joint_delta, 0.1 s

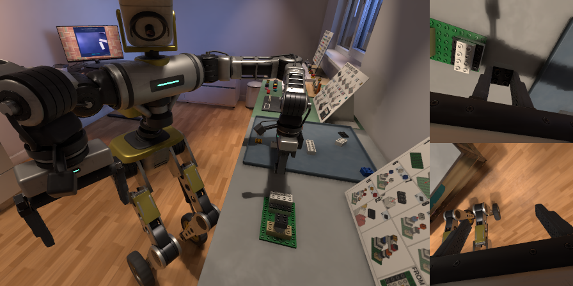R joints -11 116 17 123 115 -80 38, 331 -327 225, 0 0 -100, 0 -100 0, 110. L joints 92 47 -98 108 90 -84 -84, 420 183 107, -1 0 -100, -56 83 1, 31. Torso joints 330. Base. Camera 658 -357 520, -60 61 -51, 71 70 1

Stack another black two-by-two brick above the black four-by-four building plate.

R495497496503493507502500 L488407505408499509469489 T505 B500500500
